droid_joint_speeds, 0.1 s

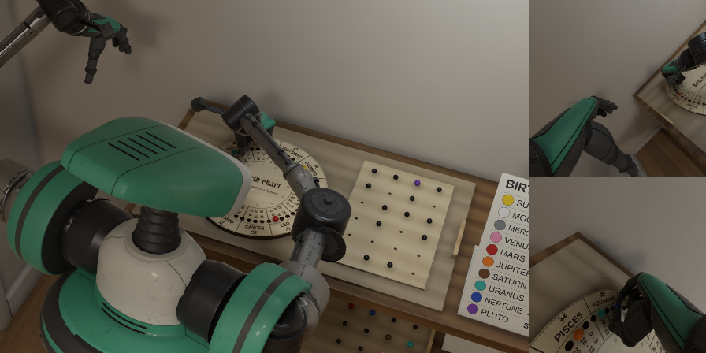R joints 91 -7 -86 57 48 -68 59, 613 166 29, -1 1 -100, 98 21 -1, 2, tips 18 34 106, 18 57 108, 7 45 66, -10 41 59, -22 40 54. L joints 100 93 -53 116 91 -88 23, 431 397 286, 0 1 -100, -100 0 0, 96, tips 15 12 123, 21 -106 124, 4 -106 125, -13 -107 122, -28 -104 102. Torso joints 190. Base. Camera -614 -561 1414, 61 33 -72, 53 -85 5

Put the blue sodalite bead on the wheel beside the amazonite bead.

[-0.04, -0.02, -0.01, -0.05, -0.03, 0.04, 0.00, 1.00, 0.000, -0.006, 0.012, 0.000, 0.020, 0.020, 0.000, 0.000, 0.000, 0.000, 0.000, 0.000, 0.000, 0.000, 0.000, 0.00, 0.00, 0.00, 0.00, 0.00, 0.00, 0.00, 0.00, 0.000, 0.000, 0.000, 0.000, 0.000, 0.000, 0.000, 0.000, 0.000, 0.000, 0.000, 0.000, 0.000, 0.000, 0.000, 0.000, 0.000, 0.000, 0.00]
